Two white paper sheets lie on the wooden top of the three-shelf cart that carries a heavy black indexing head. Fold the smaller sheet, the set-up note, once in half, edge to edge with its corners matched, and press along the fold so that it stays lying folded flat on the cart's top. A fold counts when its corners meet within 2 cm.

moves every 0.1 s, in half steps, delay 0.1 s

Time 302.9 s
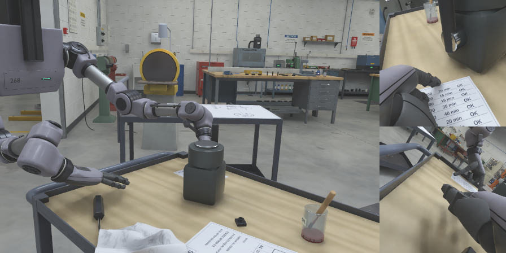C514 R432607460517597515573478565028t555604574i530641600m505653602r480645597l456620588e349577487 L511605513466591474429493570085t515518620i528380617m505456575r489460566l473462560e436553574

hold
L487506501t501501500
L472506499
L458506499
L446506498
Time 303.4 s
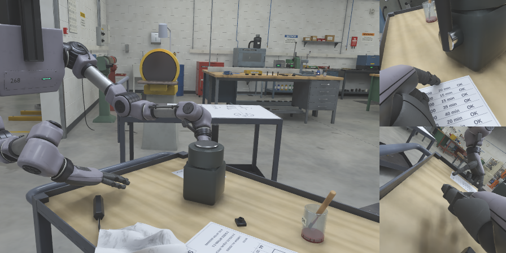C514 R432607460517597515573477565028t555604574i530641601m505653602r480645597l456620588e349577487 L509605513466591475428493570087t516519621i528378616m505456575r489460566l473462560e434557575

L444508495
L445508488t499500500
L448508483
L450508476
L451508472t498500500
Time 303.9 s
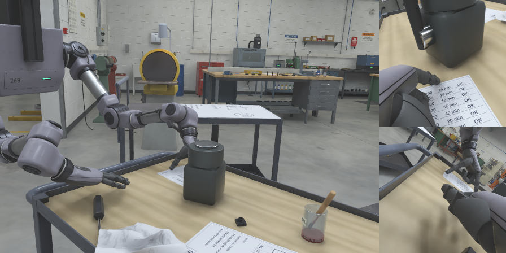C514 R432607460517597515573477565028t555604574i530641601m505653602r480645597l456620588e349577487 L495605511467591474428493569087t516519621i528378616m505456575r489460566l473462560e423570576

L452508466
L452508466t498498500
L452508466t499496501
L453508467t501494501
L453508467t502497501
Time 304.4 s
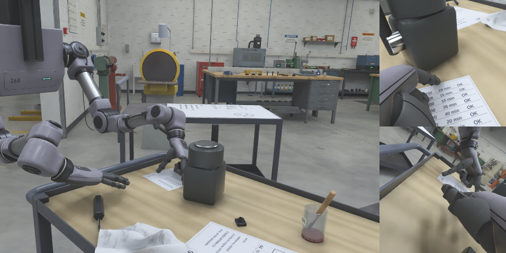C514 R432607460517597515573478565028t555604574i530641601m505653602r480645597l456620588e349577487 L484605502466591474428493569086t514518620i528378616m505456575r489460566l473462560e413574571

L454508466t502499501
L454506466t502500501
L460506472
L470506479t500499500
L481506488t498498500
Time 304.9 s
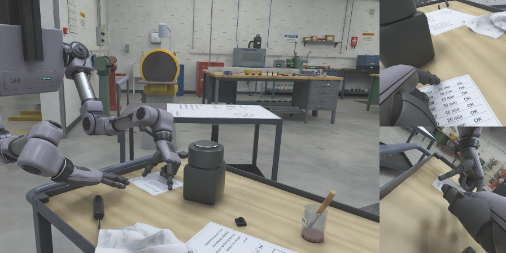C514 R432607460517597515573478565028t555604574i530641600m505653602r480645597l456620588e349577487 L473605494466591474428493569086t517517621i528377616m505456575r489460566l473462560e404575564

Lt497498500
hold
Lt498497501
hold
L497508500500500500500t499496502
L497510500497500497500
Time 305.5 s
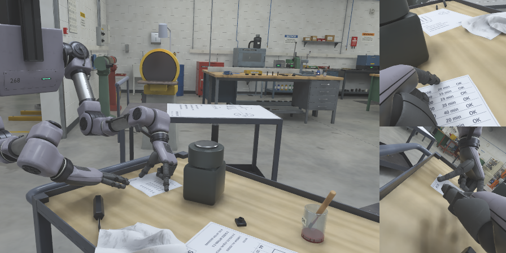C514 R432607460517597515573478565028t555604574i530641600m505653602r480645597l456620588e349577487 L471605492466591474428493569085t516516621i528377616m505456575r489460566l473462560e403575563

hold
hold
Lt498495502
Rl500500499 Lt500495502i499507504
Lt499495502i499511506
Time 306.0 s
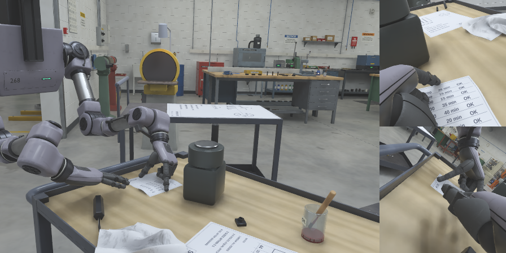C514 R432607460517597515573478565028t555604574i530641600m505653602r480645597l456621587e349577487 L471605492467591474428494569085t516518621i528379617m505456575r489460566l473462560e402575563

Rl500500499 Lt498495502
Rl499503496 Lt497495502
Lt496495502
hold
Lt496495501
hold
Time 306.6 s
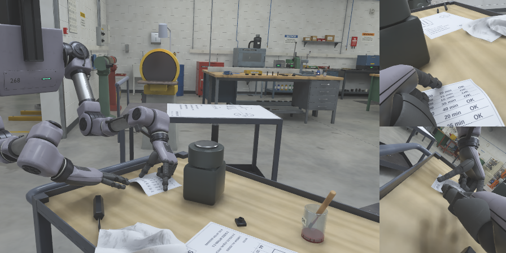C514 R432607460517597515573478565028t555604574i530641600m505653602r480645597l456620589e349577487 L472605492468591473428495569083t516518621i527384620m505456575r489460566l473462560e402576564

hold
hold
Lt502496502i500505502
Lt504496502i499511505
Lt503496502i499510505
Li499509504
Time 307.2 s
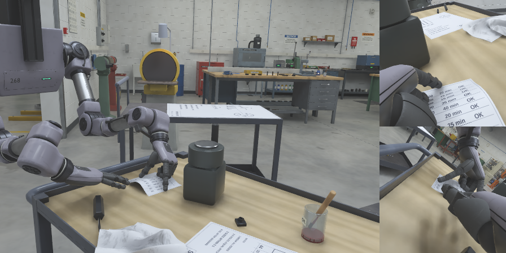C514 R432607460517597515573478565028t555604574i530641600m505653602r480645597l456620588e349577487 L472605492468591472428496569081t518516621i527384620m505456575r489460566l473462560e402576564

Lt498497501i499509504
Lt495496501
Lt493495501
hold
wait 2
R505518506
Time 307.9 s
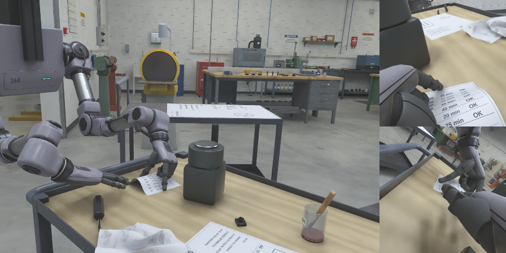C514 R432607460517597515573478565029t555604574i530641600m505653602r480645597l456620588e349577487 L472605492468591472428496569077t515514621i527388622m505456575r489460566l473462560e402576564

R514534512
R521536519
R525528523
R530516529
R532504531
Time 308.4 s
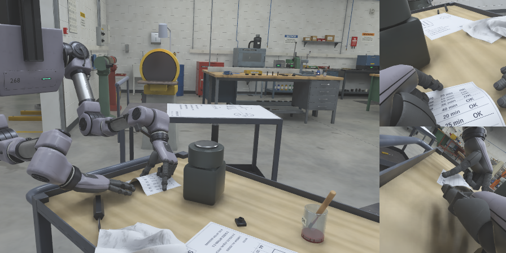C514 R437614463517597515573477564029t555604574i530641600m505653602r480645597l456620588e352576490 L472605491468591472428496569076t515513621i527388622m505456575r489460566l473462560e402576564

R529500528
R519500520
R508500512
hold
hold
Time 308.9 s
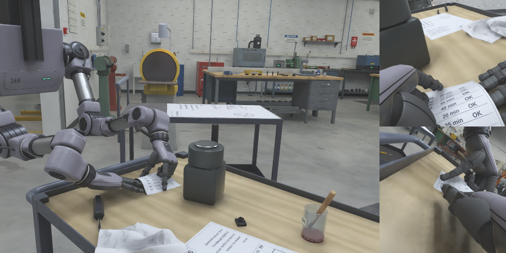C514 R443614469517597515573478565029t555604574i530641600m505653602r480645597l456620588e357574494 L472605492468591472428496569076t515513621i527388622m505456575r489460566l473462560e402576564

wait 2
R496502501
hold
R497502503
R497502503
hold
Rl500499500
L493500504t500499502i499509504
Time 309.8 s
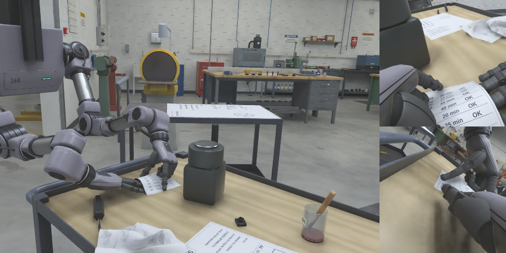C514 R443614469517597515573478565029t555604574i530641600m505653602r480645597l456621588e357575494 L472605492468591472428496569076t515513621i527388622m505456575r489460566l473462560e402576564

L493474504i499510504
Rl499504495 L497452503500504500500t501499501i499509503
Rl499504495 L503442503500508497500t501500500i500501500
Ri500501499l499504495 L505454509500514492500t500501500i500498499
L507478516499524487500t500501500
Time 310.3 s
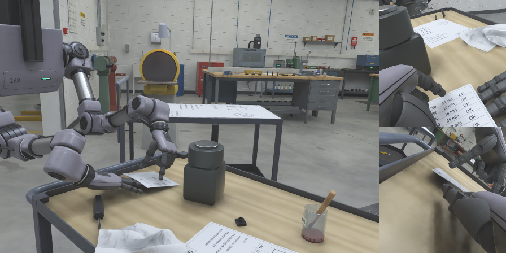C514 R443614469517597515573477565029t555604574i530641600m505654602r480645597l456619589e357575494 L471595493468591474431497572069t515512623i526398625m505456575r489460566l473462560e403574562

Ri500502497 L506494521500530486500i500498500
Ri500501498 L509496522499530484500i500499500
L508496520499530484500
Ri500500499 L508498523499532484500
Ri500502497 L508498523499532484500
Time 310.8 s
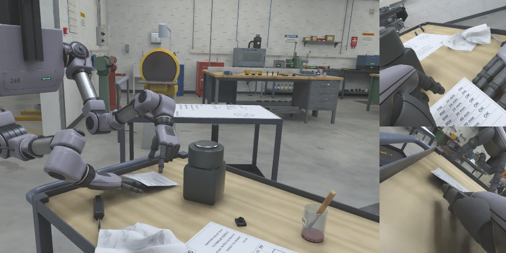C514 R443614469517597515573477565028t555604574i530641600m505654602r480645597l456620589e357575494 L473593499476595482454506588072t515512623i526395625m505456575r489460566l473462560e408574566

L508498523499532484500
Ri500503496 L508496520499530484500
Ri500503496 L506496521499530484500
Ri500503495 L506498521499530484500
Ri500504495 L508498523499530484500
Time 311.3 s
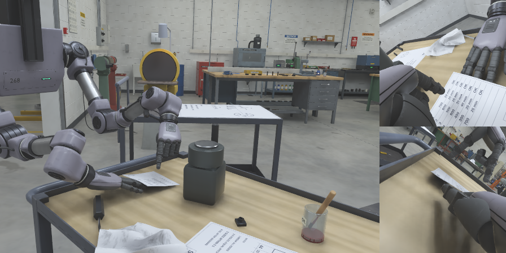C514 R443614469517597515573477564029t555604574i530641600m505654602r480645597l456620588e357575494 L476592505487598486483511598072t515512623i526395625m505456575r489460566l473462560e413574571

Ri501504494 L508498523499530484500
Ri500503496 L508498523501530483500
L506498521500530486500
Ri500502498 L506498521500528486500
L508498520499526487500
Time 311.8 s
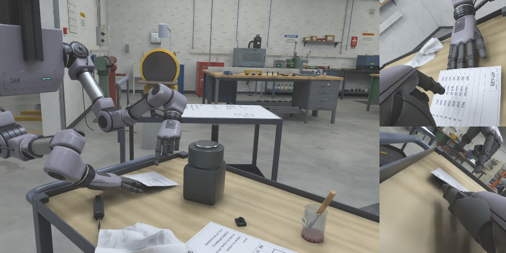C514 R443615469517597515573478565029t555604574i530642599m505654602r480645597l456620588e357575494 L478591511498599488514512598072t515512623i526395625m505456575r489460566l473462560e418573575

L505498517500522489500
Ri500502497 L504498513500518492500
L504500510499514493500
L501500507500510494500
hold
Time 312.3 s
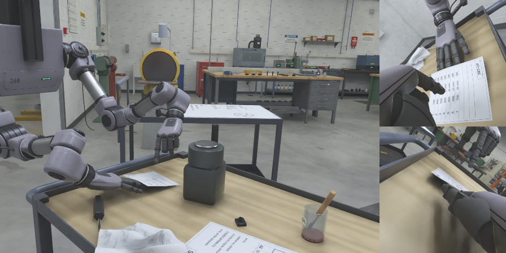C514 R443615469517597515573478565030t555604574i530643598m505654602r480645597l456620588e357575494 L480591515506599487532510594072t515512623i526395625m505456575r489460566l473462560e421572577

Ri500502498 L500500500
hold
Ri500502497
hold
Ri500499500 Lt515491502i501494498m500500504r500500501
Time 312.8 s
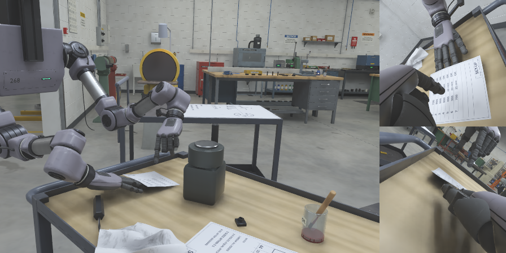C514 R443615469517597515573478565030t555604574i530645596m505654602r480645597l456620588e357575494 L480591515506599488533509594072t515512623i526395625m505456575r489460566l473462560e421572577

Ri500499502 Lt545464498i502484493m500494526r500502513l500500504
Lt559434481i503471482m500454550r499479545l499495524
Ri500499501 Lt540414461i504470478m500401529r495428549l493462544
Ri500500499 Lt501419454i503475478m500399497r491399517l485425527
Lt481448469i501488488r492417485l484426502
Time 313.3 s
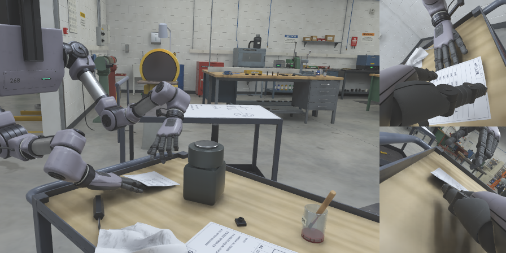C514 R443615469517597515573478565029t555604574i530642598m505654602r480645597l456620588e357575494 L480591515506599488533509594045t581435597i529365607m505385626r486417621l470443599e421572577

Ri500502497
Rl500499500 Lt491494497i500499498m500496495r499490490
Lt493496499r500497496l498493493
L501506501r500499498
Rl499504495 L501520504
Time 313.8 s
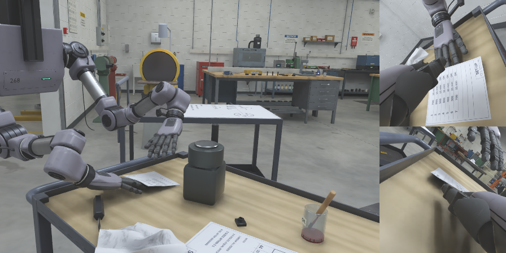C514 R443615469517597515573477565029t555604574i530641600m505654602r480645597l457618591e357575494 L480591515506599488533509594030t558397575i530357597m505347602r480355597l456379587e421572577

L501536510
L502550514497502500500t501500500
L502558514
L502556511t499500500
L501550507t497499500
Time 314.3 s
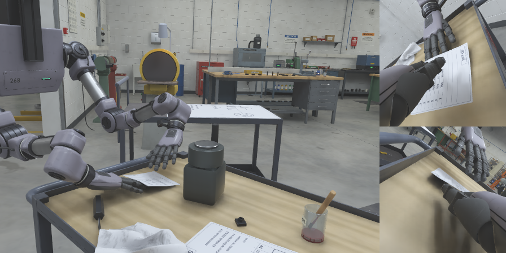C514 R443615469517597515573477564029t555604574i530641600m505654602r480645597l456620588e357575494 L480603518506599487534510593030t557397574i530357597m505347602r480355597l456378585e420575581

L500544503
L501534501t499499500
L500524500t501500500
L500516500
L500508500t499500500
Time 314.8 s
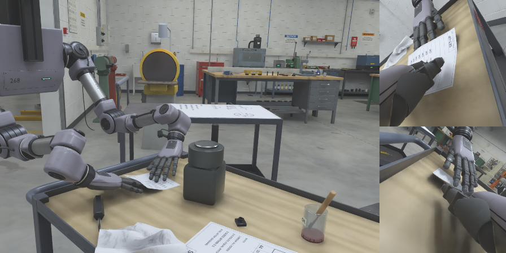C514 R443615469517597515573477565029t555604574i530641600m505654602r480645597l456620588e357575494 L481612519506599486534511593030t555396574i530356596m505345600r480355597l456378585e418576583

L499506501t499500500m500502503
Lt501500500i500502502m500502503
Lm500503504
Lt501500500i500502503m500504504
Lm500504505
R500494503 Lm500504505
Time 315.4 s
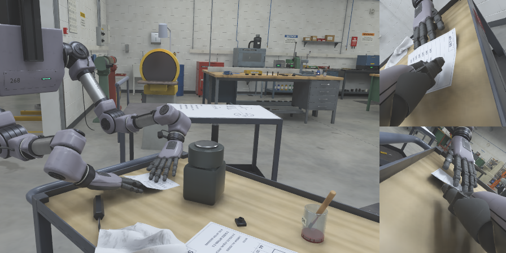C514 R443615469517597515573477565029t555604574i530641600m505654602r480645597l456620588e357575494 L481613519506599485534512593031t556396574i530356596m505345600r480355597l456378585e418577583

R501480507500502500500 Lt501500500i500503503m500504505
R504468513500504500500 Lm500504504
R508466520 Lm500505505
R512468524
R518472527 Lt499500500i500502503
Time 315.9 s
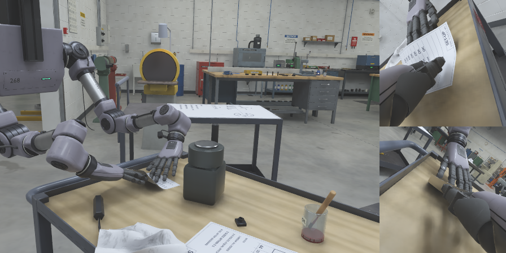C514 R444608472517597514574478563029t555604574i530641600m505653602r480645597l456620588e358575497 L481613518506599485534512593030t557396574i530357596m505346601r480355597l456378585e418577583

R523480530 Lm500505506
R527488532 Li500503503
R529496531
R529506528l500499500
R523514522 Lm500505506
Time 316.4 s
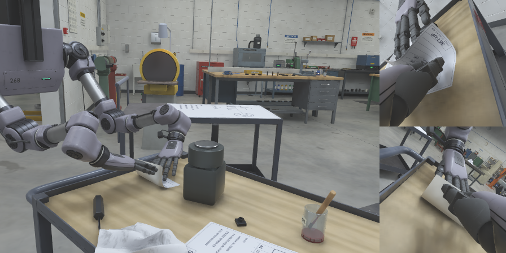C514 R451604481517597515574478563029t555604574i530641600m505653602r480645597l456620588e363572503 L481613518506599485534512593030t556396574i530357597m505346601r480355597l456378585e418577583

R512518513
R503518503l499504495
Lm500506506
R492502494
R479494484
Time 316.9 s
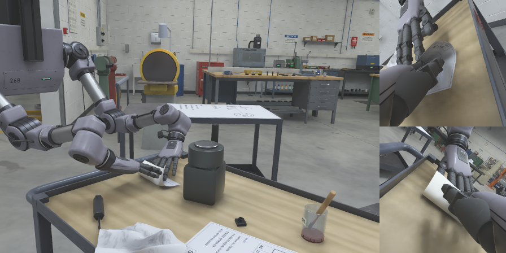C514 R454607483517597515574477563029t555604574i530641600m505654601r480645597l456619589e364571504 L481613518506599484534513593030t556396574i530357597m505346602r480355597l456378585e418577583

R467492473
R459500468
R457510466 Li500501502
R466516472
R475516479
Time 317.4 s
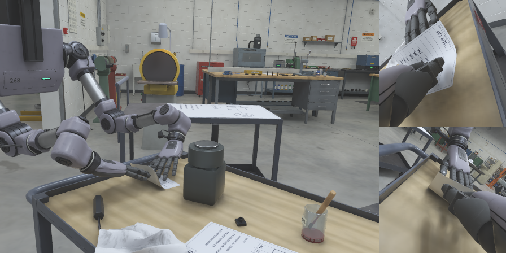C514 R444608475517597514574477563029t555604574i530641600m505654602r480645597l456620588e359575500 L481613518506599484534513593030t556396574i530357597m505346602r480355597l456378585e418577583

R489510491
hold
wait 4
R500500500
Li500502501
hold
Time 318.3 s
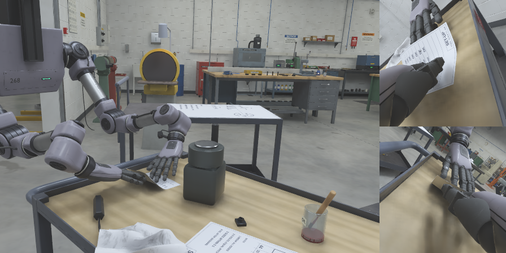C514 R442609473517597515574478563029t555604574i530641600m505654602r480645597l456620588e356576498 L481613518506599484534513593030t556396574i530357597m505346602r480355597l456378585e418577583

hold
hold
R494510497
R490518495 L499506501504500499500m500506506
R489520494
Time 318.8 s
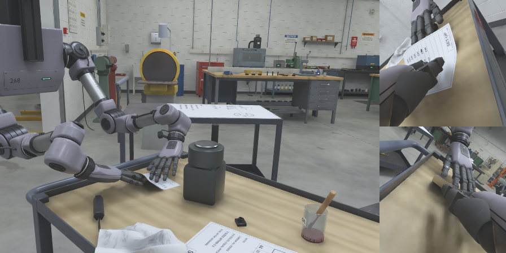C514 R442611472517597515574478563029t555604574i530641599m505654602r480645597l456620588e356576498 L481613518506599484534513593029t556396574i530358597m505346602r480355597l456378585e418577583

R492516494 L498502504
L500486506507500499500i500500501m500506507
Rl500499500 L503468509509500497500
R500500500 L518464516i500499500m500503503
L532470525i500499499m500496496
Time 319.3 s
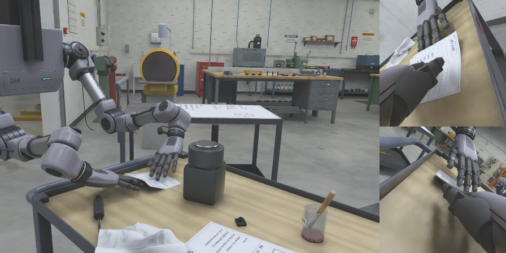C514 R440613471517597515574478563029t555604574i530642599m505654602r480645597l456619589e354577497 L481608520507599487534509593027t556396574i530357598m505352608r480355597l456378585e418576583

Rl499504495 L534480528m500495494
L526486522m500495495
L514492512
L504498504
hold
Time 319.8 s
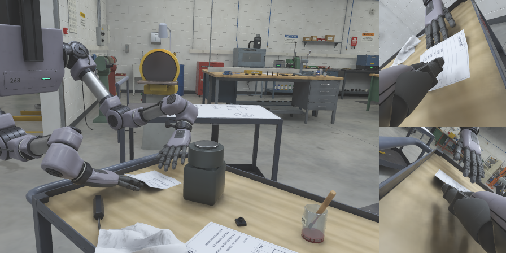C514 R440613471517597515574477563029t555604574i530642599m505654602r480645597l456620589e354577497 L488604525507599488534509593030t556396574i530357597m505346602r480355597l456378585e425573586

hold
L501512507
L502526511497502500500
L502534511
L503534506
L501528501
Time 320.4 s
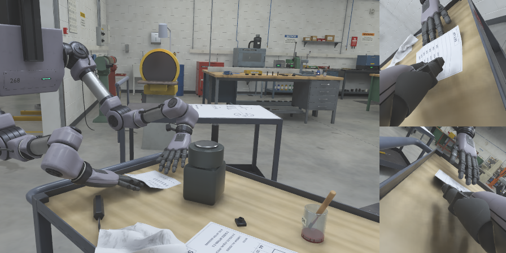C514 R440613472517597515574477563029t555604574i530642599m505654602r480645597l456620588e354577497 L488609527507599487535510593030t556396574i530357597m505346602r480355597l456378585e424573588

L500522497
L500512492
L502506484i500502502m500502502
L502504479
L502504479i500503503m500503503
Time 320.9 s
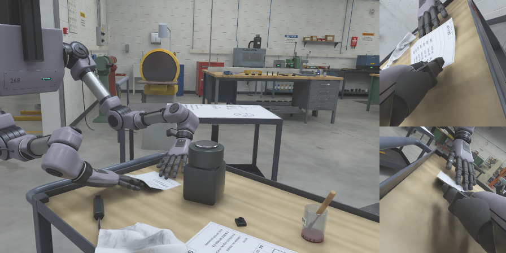C514 R440613472517597515574478563029t555604574i530642599m505654602r480645597l456620588e354577497 L489613526507599486535511593032t556396574i531355595m505344600r480355597l456378585e425573587

Li500503503
Li500503504m500503503
Lm500503503
Lm500503504
Li500504504m500503504
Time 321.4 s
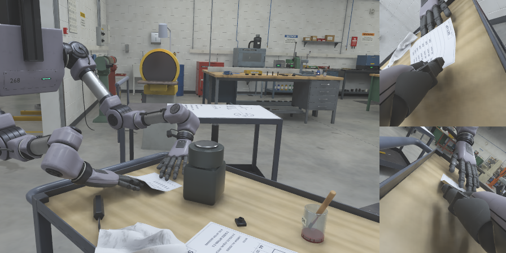C514 R440613471517597515574478563029t555604574i530642599m505654602r480645597l456620588e354577497 L489613523507599485535512593031t556396574i530356596m505345600r480355597l456378585e425572585

L499506501
Lm500504504
R503496503 Li500504504m500504504
R508484506 Lm500504504
R512474510500502500500
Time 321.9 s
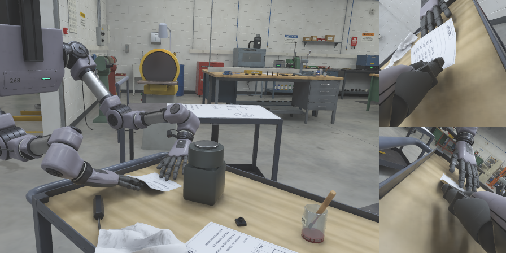C514 R441613472517597515574478563029t555604574i530642599m505654602r480645597l456620588e355577497 L489613522507599485535512593030t556396574i530357596m505346601r480355597l456378585e425572585

R515470513 Li500503504m500504505
R517472515
R518476516i500501498
R522478518
R525480521i500502497l500499500 Li499504504
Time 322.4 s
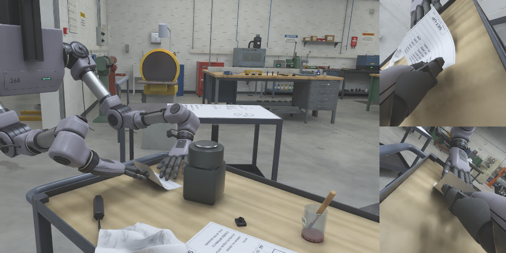C514 R445606475517597514575478563029t555604574i530642599m505654602r480645597l456620588e359575500 L489612522507599485535512593030t556396574i530357597m505346601r480355597l456378585e425572585

R525488523i500503497
R525496523
R523506522i500503497l499504495
R518520516i500502497
R510528510
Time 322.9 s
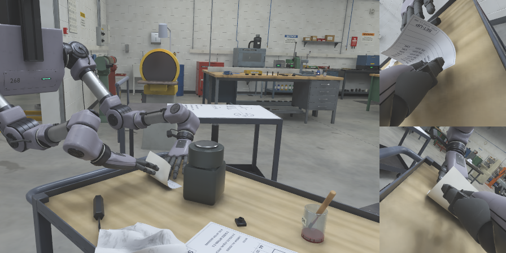C514 R452603481517597514575478563030t555604574i530644597m505654602r480645597l457618591e364571503 L489612522507599485535512593030t556396574i530357597m505346602r480355597l456378585e425572585

R504528504
R500520500i500501498
Ri500501498
hold
R499500501
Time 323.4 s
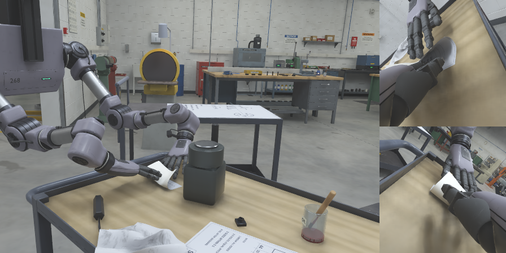C514 R454609482517597514575478563029t555604574i530641600m505654602r480645597l456620589e364571503 L489612522506599485535512593030t556396574i530357597m505347602r480355597l456378585e425572585

hold
R500502500500498500500 Lm500504505
R501502499500492500500
R502500496500488500500 Lm500504504
R503500494500488500500 Lm500503503
R502502496500488500500 Li500503504
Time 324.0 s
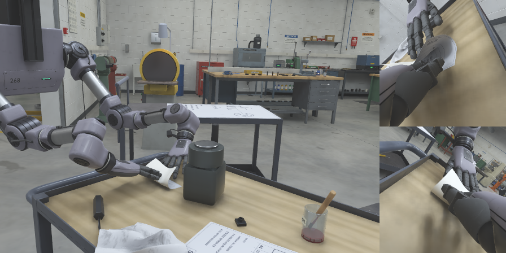C514 R454609482517597515571477566029t555604574i530641600m505654602r480645597l456620588e365569501 L489612522507599484535512593030t556396574i530357597m505346602r480355597l456378585e425572585

R502500496500488500500 Lm500504504
R500500497500492500500
hold
Lm500504504
hold
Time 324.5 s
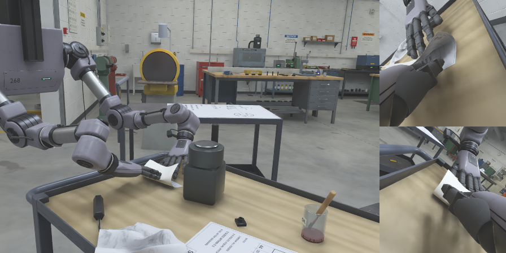C514 R455609481515597517565477572029t555604574i530641600m505654602r480645597l456620588e367566498 L489612522506599484535512593030t556396574i530357597m505347602r480355597l456378585e425572585

hold
R497506500500502500500 Lm500504505
R494510500501504501500
R493514498501504501500
R496516498500504500500
R497518500 Lm500504504
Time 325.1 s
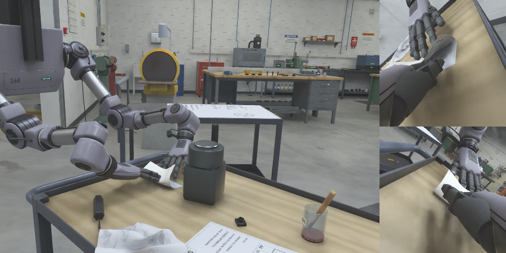C514 R454611480515597517567477570029t555604574i530641600m505654602r480645597l456620588e366567498 L489612522506599484535512593030t556396574i530357597m505347602r480355597l456378585e425572585

R499516501
R499516501
R499516501
R499512501m500499500
Ri500502497
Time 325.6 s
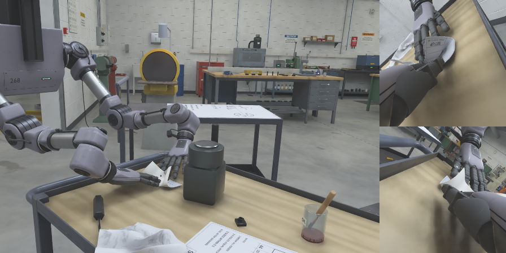C514 R454615480516597517568476570030t555604574i530642599m505655601r480645597l456620588e366568498 L489612522506599484535512593030t556396574i530357597m505347602r480355597l456378585e425572585

R499506501i500503496l500499500
Ri500502497m500497503r500499501
Ri500502496
Ri500502496m500497504r500499502l499504495
Ri500502495m500497504 Li500503503
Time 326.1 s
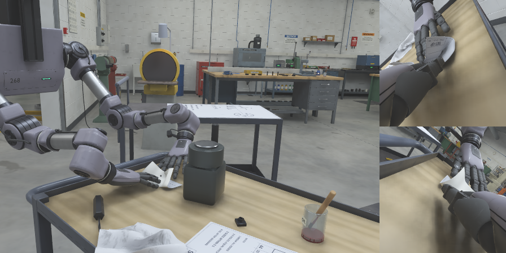C514 R454615480517597517568476570030t555604574i530643598m505655600r480645597l457617591e366568498 L489612522506599484535512593030t556396574i530357597m505347602r480355597l456378585e425572585

Rm500496505
Ri500502497 L504498507507500499500
Ri500499502m500496505r500498502 L511486515510500499500
Rm500495506 L522484523m500503503
L532488528i500499499
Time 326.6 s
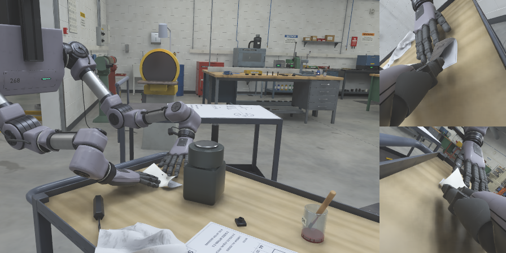C514 R454616480517597517568476570031t555604574i530645595m505655600r480645598l456620589e366568498 L491611524507599488535509593027t556396574i530359600m505349605r480355597l456378585e426571584

L529482522501502499500i500498497m500498498
Rm500495506 L518470510501504499500i500498497m500497497
L510462499500506500500i500498498m500497497
L503464492501510501500
Rm500494506 L489476483501512501500
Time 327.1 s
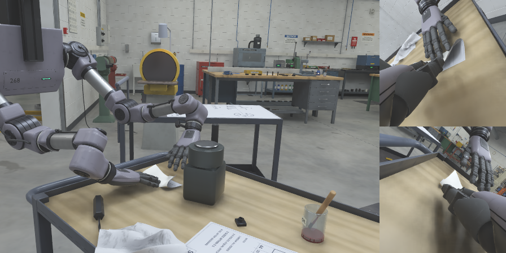C514 R454615480517597517568476570030t555604574i530643597m505654601r480644598l456620588e366568498 L497603528507599488539508592029t556396574i530357597m505347603r480355597l456378585e432565585

L475492471500512500500
Rm500494506r500500499 L474512472500512500500
L484526482500510500500
Rr500501499 L492536491
Rm500494507 L497542497500502500500
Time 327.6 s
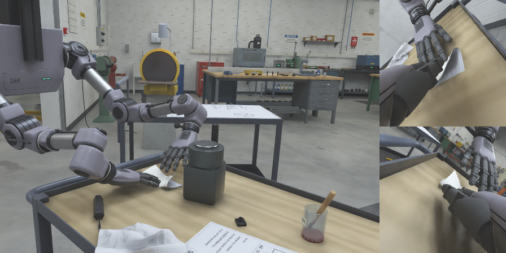C514 R454615480517597517568476570030t555604574i530643597m505654601r480644597l456620588e366568498 L492605522505599488548508587030t556396574i530357597m505347602r480355597l456378585e432563580

L500540500
L501530501500502500500
L501518501
hold
Rm500494506
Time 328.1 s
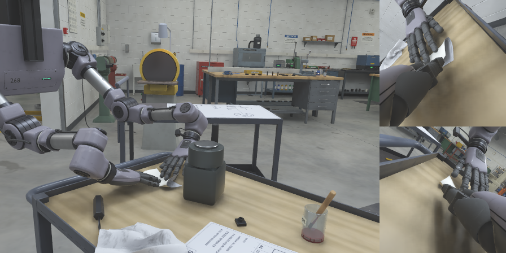C514 R454615480517597517567475570030t555604574i530643597m505653602r480645597l456620588e366568498 L493612522505599487549509587032t556396574i530355595m505344599r480355597l456378585e432562579

Li500502502m500503504
Lm500504504
R497490500 Lm500504505
R499470501 Li500502503m500504505
R507452507500502500500 Lm500505506
R521442513504504496500m500503497 Li500503503
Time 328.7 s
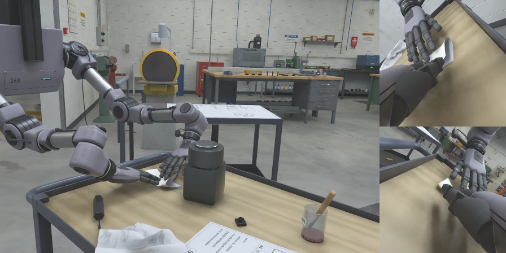C514 R454612480516597517568476570027t555604574i530643597m505649607r480645597l456620588e366568498 L492612522504599486549510586031t556396574i530356596m505344599r480355597l456378585e432562579

R533442521510506490500m500505495 Lm500506506
R542452527513508485500m500505495 Li500503503m500506506
R541460530513510485500 Lm500506506
R539466527513508488500l500499500 Lm500506507
R529474519512506489500
